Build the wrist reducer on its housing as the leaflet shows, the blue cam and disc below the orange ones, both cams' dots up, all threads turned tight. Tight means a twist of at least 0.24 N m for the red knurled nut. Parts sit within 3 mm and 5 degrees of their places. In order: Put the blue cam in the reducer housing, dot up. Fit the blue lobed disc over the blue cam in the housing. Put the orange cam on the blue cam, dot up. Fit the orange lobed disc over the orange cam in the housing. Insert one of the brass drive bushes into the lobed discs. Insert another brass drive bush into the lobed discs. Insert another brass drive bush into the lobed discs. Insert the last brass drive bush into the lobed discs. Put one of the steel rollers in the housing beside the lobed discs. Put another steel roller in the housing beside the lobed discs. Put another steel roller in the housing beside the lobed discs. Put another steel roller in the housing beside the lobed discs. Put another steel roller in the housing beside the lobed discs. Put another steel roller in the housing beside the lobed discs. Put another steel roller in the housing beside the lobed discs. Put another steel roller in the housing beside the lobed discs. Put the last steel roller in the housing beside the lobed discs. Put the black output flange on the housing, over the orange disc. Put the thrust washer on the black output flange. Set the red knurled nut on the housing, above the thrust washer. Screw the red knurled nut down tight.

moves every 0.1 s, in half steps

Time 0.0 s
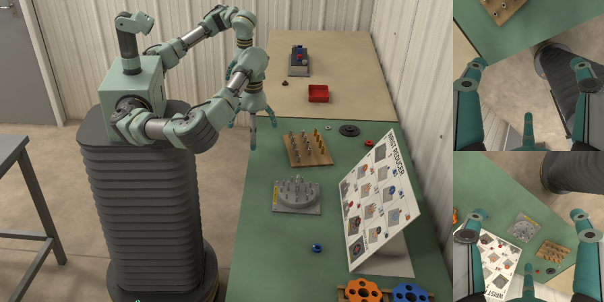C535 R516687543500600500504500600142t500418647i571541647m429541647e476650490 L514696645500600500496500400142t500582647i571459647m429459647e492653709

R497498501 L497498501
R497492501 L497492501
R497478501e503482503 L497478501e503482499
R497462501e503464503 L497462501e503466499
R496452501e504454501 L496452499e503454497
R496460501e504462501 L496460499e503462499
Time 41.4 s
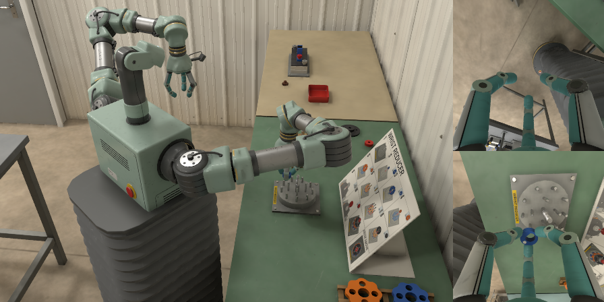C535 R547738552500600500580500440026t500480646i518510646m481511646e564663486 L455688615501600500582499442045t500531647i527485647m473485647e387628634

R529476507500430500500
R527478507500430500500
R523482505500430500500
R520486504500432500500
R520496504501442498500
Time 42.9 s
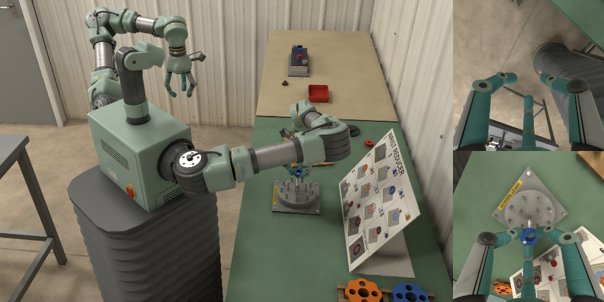C535 R557739555500600500600500508026t500480646i518510646m481511646e564661487 L455688615501600500582499442045t500531647i527485647m473485647e387628634

R498498499
R498500499501502498500
R496508499501504498500
R496522499
R497536497
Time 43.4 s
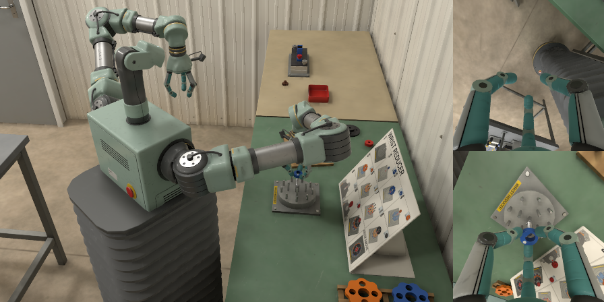C535 R556741555500600500600500507026t500480646i518510646m481511646e564662488 L455688615501600500582499442045t500531647i527485647m473485647e387628634

R499544497
R499544497
R499542497
R499534497
R499524497
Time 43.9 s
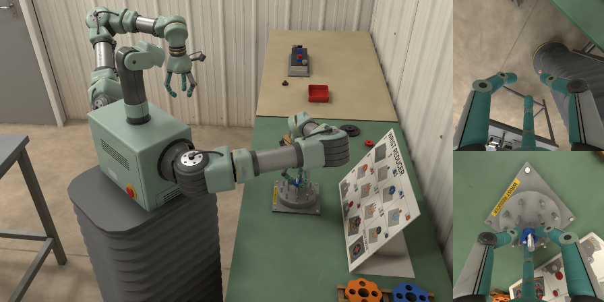C535 R556751555500600500600500507026t500480646i518510646m481511646e564667489 L455688615501600500582499442045t500531647i527485647m473485647e387628634

R499516497
R499510497
R499506497
Rt500508497i489493495m512495495
Rt500509496i488492494m513494494
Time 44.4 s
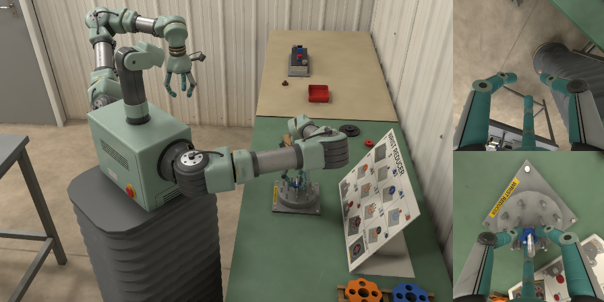C535 R556753555500600500600500507026t500480646i518511646m481511646e564669489 L455688615501600500582499442045t500531647i527485647m473485647e387628634

Ri487492493m514494493
hold
R498500499t500510496
R498506499
R498516499
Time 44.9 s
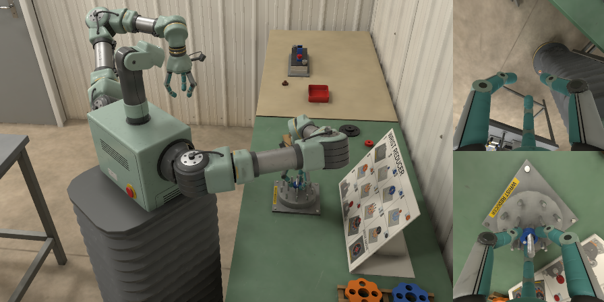C535 R556753555500600500600500507026t500481646i518511646m481511646e564669489 L455688615501600500582499442045t500531647i527485647m473485647e387628634

R498526499
R498534499
R497536501
R497522501
R497512501t500505498i493495497m507496497
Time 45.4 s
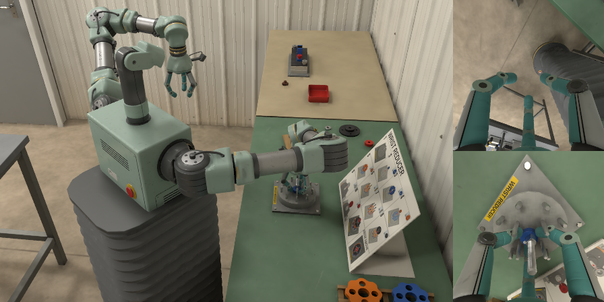C535 R556759555500600500600500507026t500481646i518511646m481511646e564673490 L455688615501600500582499442045t500531647i527485647m473485647e387628634

Rt500501500i499500500m500500501
Rt500498500i501501500m499501500
Rt500497500i502501500m498501500
Ri502500500m498501500
Rt500498500m498501500
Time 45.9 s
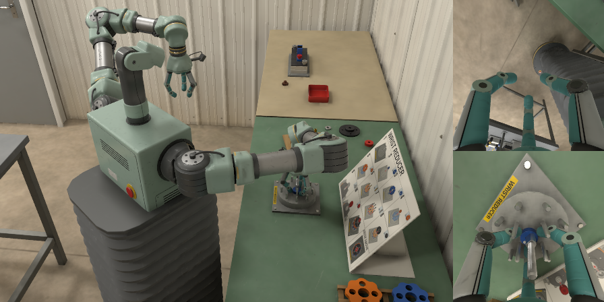C535 R556759555500600500600500507032t500478646i520513646m479513646e564673490 L455688615501600500582499442045t500531647i527485647m473485647e387628634

R498498499500500500500t500498500i502500500m498501500
hold
R497486501
R497466501t500498501i502500500m498501500
R497442501i502499500m499501500
R497424501t500499500m501499500
R497416501m502499500
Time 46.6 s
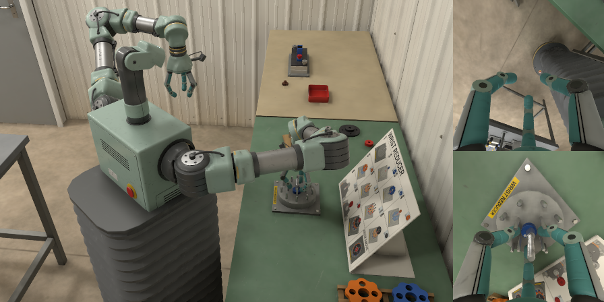C535 R556753555500600500600500507035t500475647i522514646m477513646e564669489 L455688615501600500582499442045t500531647i527485647m473485647e387628634

R497414501
R500418494t500499500i499500500
R501422484m499500500
R502436461500506500500t500491500i507504500m492505500
R504458430500514500500t500483500i515509500m484509500
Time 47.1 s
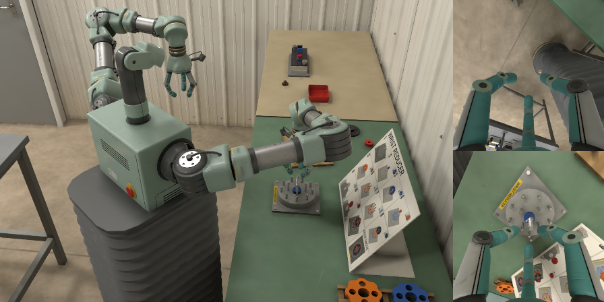C535 R556736553500600500600500506038t500473646i523513646m477513646e564659485 L455688615501600500582499442045t500531647i527485647m473485647e387628634

R505482399500524500500t500476500i521512500m479512500
R509500375500528500500t500474500i523513500m477513500
R508508364499530502500t500479500i520511500m480511500
R509510360497530501500
R507512361497530501500
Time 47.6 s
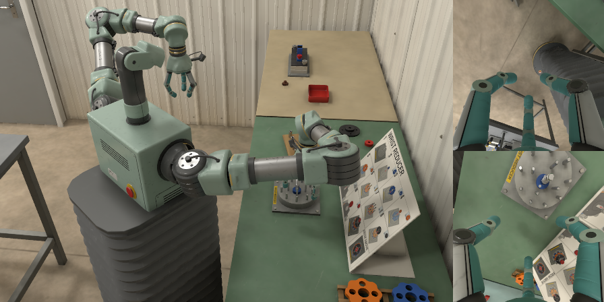C535 R558735528500600500599500487106t500439647i552530647m448530647e563660459 L455688615501600500582499442045t500531647i527485647m473485647e387628634

R508510364498530499500
R508510364500530500500
R508510362500530500500
R511510361500532500500
R517512363498532499500
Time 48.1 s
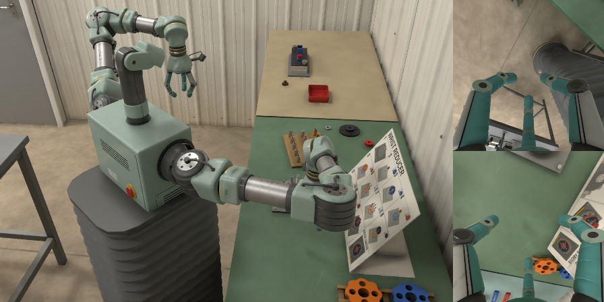C535 R560738499500600501594500465110t500437647i554531646m446531646e552667429 L455688615501600500582499442045t500531647i527485647m473485647e387628634

R526510366498532499500
R536512369498532499500
R545510372498532499500
R556510377498530499500
R565510382498530499500e449534456
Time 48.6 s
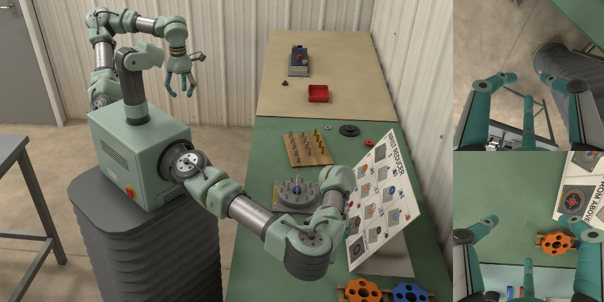C535 R567740473500600501584500445110t500437647i554531646m446531646e535677408 L455688615501600500582499442045t500531647i527485647m473485647e387628634

R576510388498530499500e465528472
R581510391498530499500
R586510395498530499500
R587510398498530499500
R589510398499530497500
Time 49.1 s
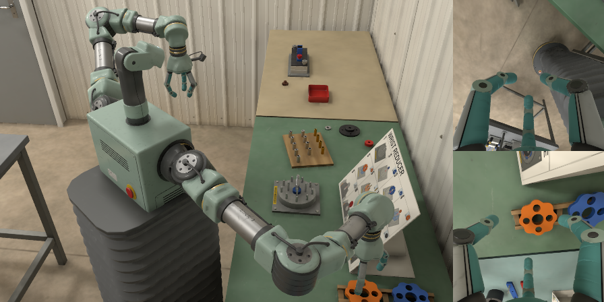C535 R586744446499600500567501426110t500437647i554531646m446531646e530681403 L455688615501600500582499442045t500531647i527485647m473485647e387628634

R597510413499532497500
R610510439499534497500
R618510479499534497500
R619510521499532497500
R606514544499528497500
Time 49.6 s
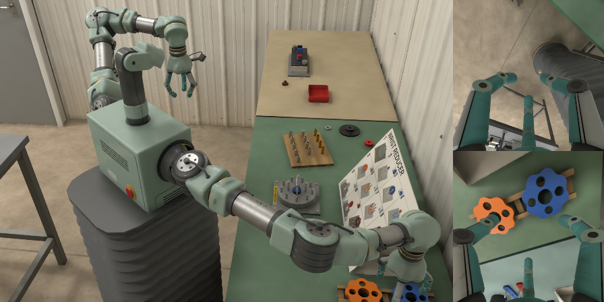C535 R609747435499600500547501412110t500437647i554531646m446531646e543674415 L455688614501600500582499442045t500531647i527485647m473485647e387628634

R583522550499522497500
R555532537501516498500
R528542524
R512538510
hold
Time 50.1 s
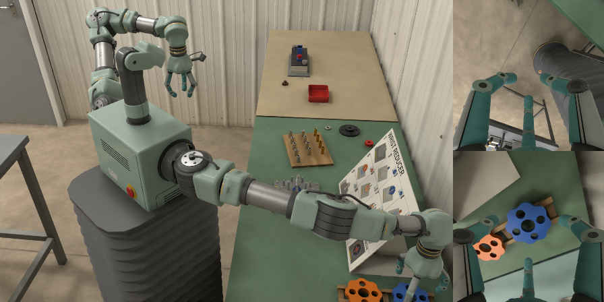C535 R622754442499600500537500407110t500437647i554531646m446531646e555675433 L455688615501600500582499442045t500531647i527485647m473485647e387628634

R499506502
hold
hold
hold
hold
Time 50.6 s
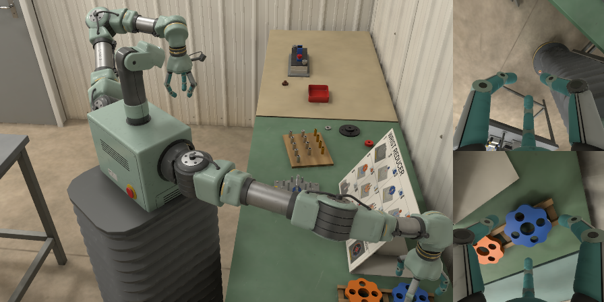C535 R622756442500600500537500407110t500437647i554531646m446531646e555675433 L455688615501600500582499442045t500531647i527485647m473485647e387628634

hold
R496494499
hold
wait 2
R495494503498522499500
R495496503498542499500
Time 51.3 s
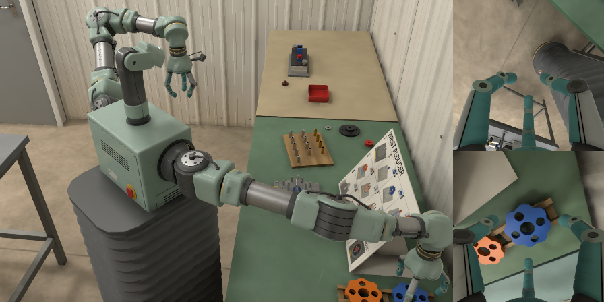C535 R622755442500600500535500406110t500437647i554531646m446531646e555675433 L455688615501600500582499442045t500531647i527485647m473485647e387628634

R495496503500558500500
R495498503500562500500
R495502503500560500500
R495510503500552500500
R496524501500534500500
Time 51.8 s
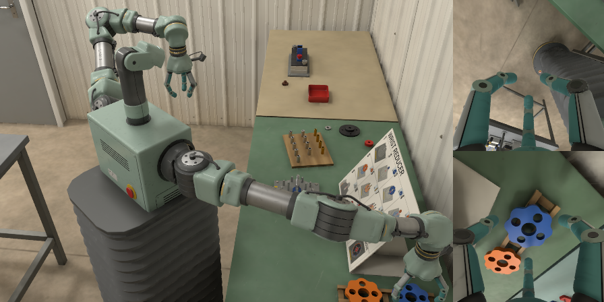C535 R622757443500600500489500401110t500437647i554531646m446531646e555676433 L455688615501600500582499442045t500531647i527485647m473485647e387628634

R496536501
R497538501
R497532501
hold
R496504499
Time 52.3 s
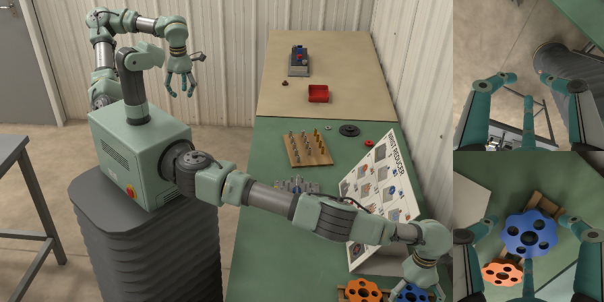C535 R622764443500600500486500401110t500437647i554531646m446531646e556680436 L455688615501600500582499442045t500531647i527485647m473485647e387628634

hold
Rt500506500i496498500m504498500
R496496501i495497500m505497500
Ri495497500m505497500
Ri495497500m505497500
Ri499500500m501500500
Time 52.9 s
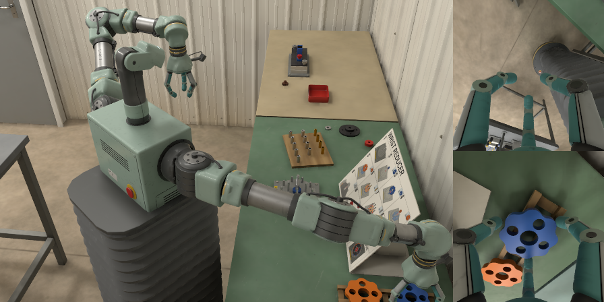C535 R622764442500600500486500401099t500443647i550529646m449529646e556680436 L455688615501600500582499442045t500531647i527485647m473485647e387628634

Rt500501500
Rt500503500
Rt500503500
Rt500503500
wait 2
Rt500501500
hold
Ri494497501m506496501
Rt500509499i483490499m517490499
Rt500519497i470483495m530483495
Rt500525495i463479491m537479491
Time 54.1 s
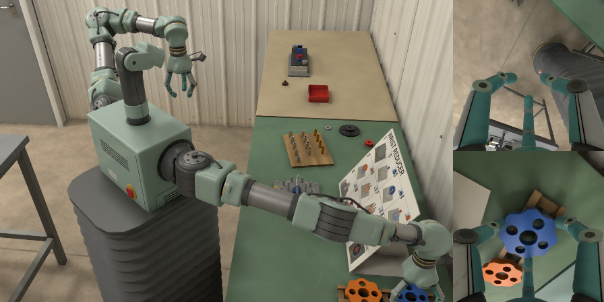C535 R622764442500600500486500401093t500449646i549527647m451528646e556680436 L455688615501600500582499442045t500531647i527485647m473485647e387628634

Ri464480491
R496492501m536480492
R496476501
R490454499
R475438498
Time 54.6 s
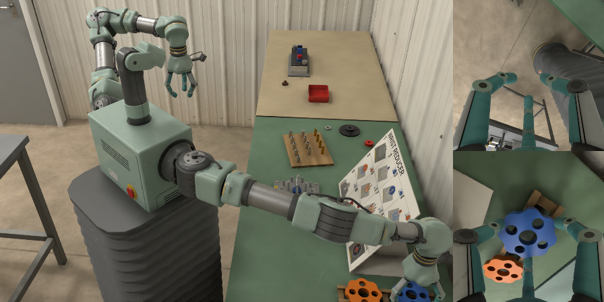C535 R622761443500600500486500401091t500449646i547527647m452527646e556678434 L455688615500600500582500442045t500531647i527485647m473485647e387628634

R452432493 L494498500500500500500
R420444489
R391456486
R373468491
R367472502
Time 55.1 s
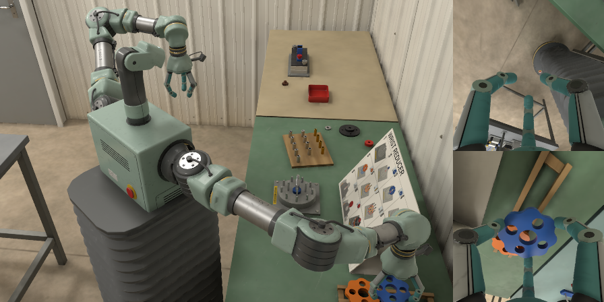C535 R602751440500600500486500401091t500449646i548527646m452527646e542675414 L455688614500600500582500442045t500531647i527485647m473485647e387628634

R369472523e421530426
R375470548e441528449
R386470573
R397472591
R408472603
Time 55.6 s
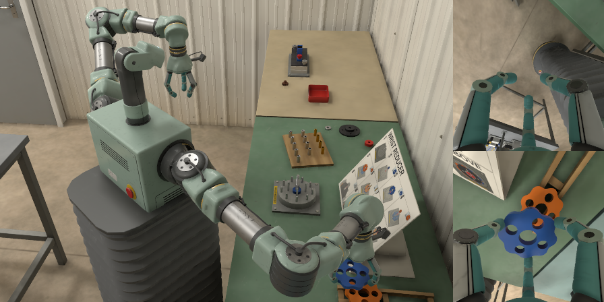C535 R580747451501600500485500401091t500449646i548527646m452527646e529680402 L455688615500600500582500442045t500531647i527485647m473485647e387628634

R417474610
R425472615
R432474619
R443472625
R451474627
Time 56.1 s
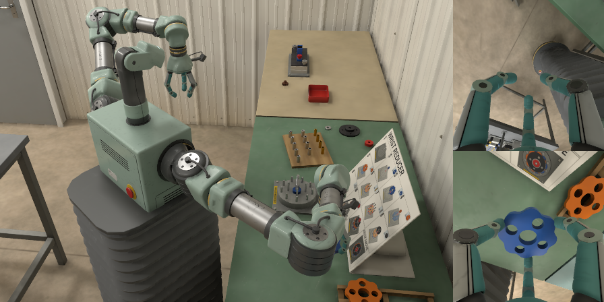C535 R565742476500600499486499401091t500449646i548527646m452527646e539675411 L455688615500600500582500442045t500531647i527485647m473485647e387628634

R464472631e582450604
R472472632
R480472634
R485472634
R486474634
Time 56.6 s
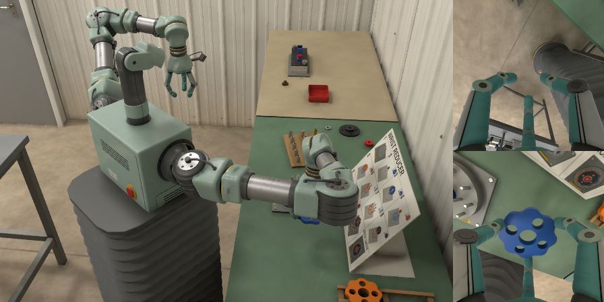C535 R560737507500600499485499401091t500449646i548527646m452527646e556666436 L455688615500600500582500442045t500531647i527485647m473485647e387628634

R488472635
R488474635
R488472635m534480491
R488474635
R487474632
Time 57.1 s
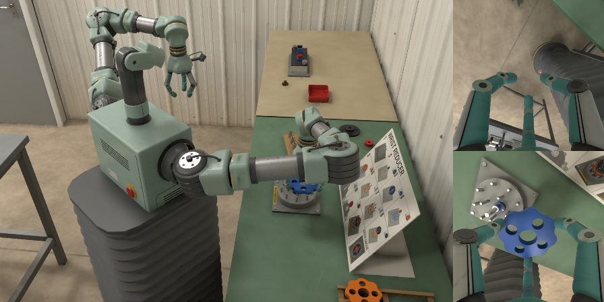C535 R558733537500600499486499401091t500449646i547527647m452527646e564661465 L455688615500600500582500442045t500531647i527485647m473485647e387628634

R489480620e500488624
R490490602e495494608
R494512572e495504576
R494534544
R498550520
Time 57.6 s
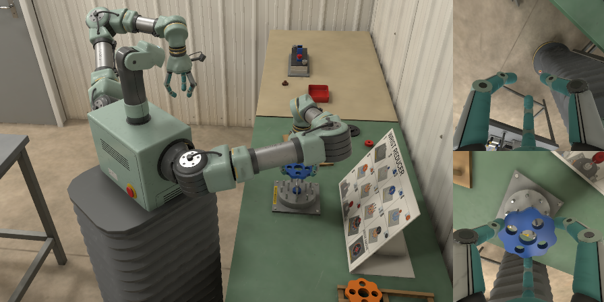C535 R557736555500600499486499401091t500449646i547527647m452527646e564660486 L455688615500600500582500442045t500531647i527485647m473485647e387628634

R498558506
R501556498
R499550497
R499530497
R496512499
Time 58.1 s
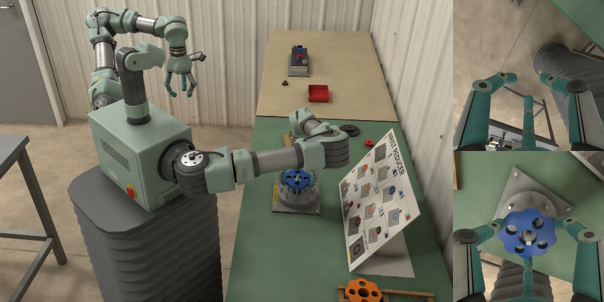C535 R557747556500600500486500401091t500449646i547527647m452527646e564668489 L455688615500600500582500442045t500531647i527485647m473485647e387628634

hold
hold
R499494497i466479491
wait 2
R501494498
R501496496
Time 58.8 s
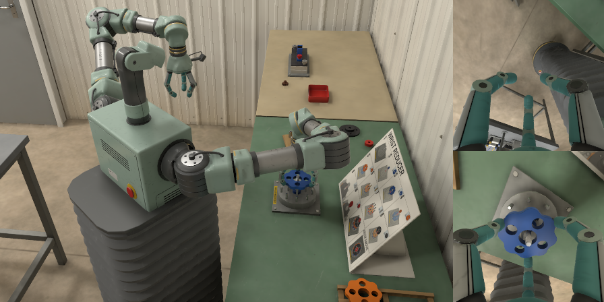C535 R557747556500600500486500401091t500449646i548526647m452527646e564668489 L455688615500600500582500442045t500531647i527485647m473485647e387628634

hold
hold
hold
R497510497501500498500
R495526496500500494500
R494538494
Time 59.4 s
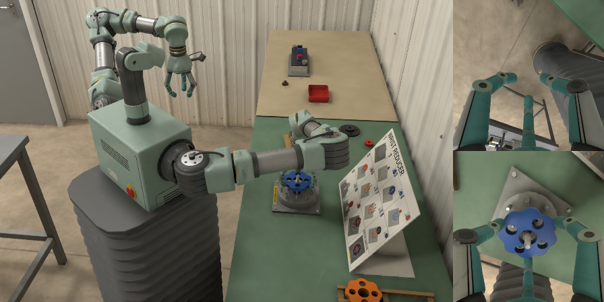C535 R557750556501600500485500401091t500449646i548526647m452527646e564670489 L455688615500600500582500442045t500531647i527485647m473485647e387628634

R494538494499498491500
R495526496499498491500
R494514498499500491500
R496504499
hold
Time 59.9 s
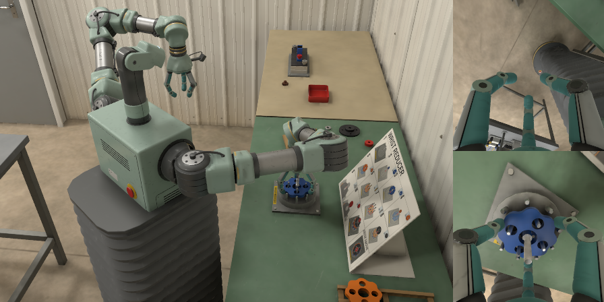C535 R556756555507600499486500401091t500449646i548526647m452527646e564673491 L455688615500600500582500442045t500531647i527485647m473485647e387628634

R499498496
R503496497
hold
R505496497501500503500
R503496497502500507500
